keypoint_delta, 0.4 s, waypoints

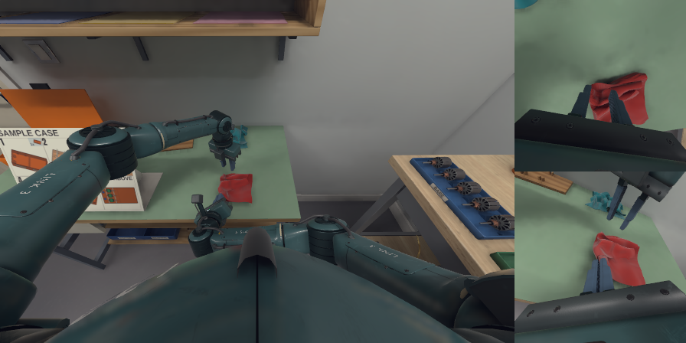R -137 531 349, 0 42 91, 83 -50 23, 2. L -119 507 490, 0 100 5, 89 3 -46, 33. Base. Head 0 48. Camera 576, 0 74 67, 100 0 0

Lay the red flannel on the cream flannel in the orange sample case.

R500500500504497501496502499 L528489493487498463512501507 B500500500 E500500
